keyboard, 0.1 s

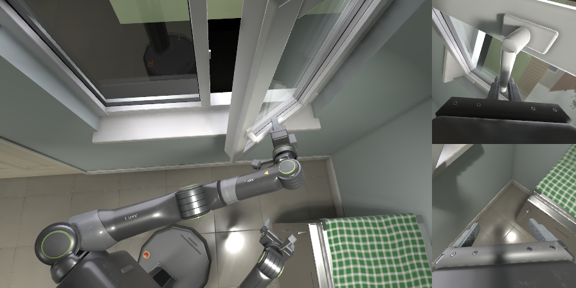R 258 1028 -37, 38 82 43, 75 0 -66, 110. L 199 734 312, -1 45 89, -34 -84 41, 16. Camera 2101, 0 95 31, 100 0 0

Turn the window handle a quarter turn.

L> z34
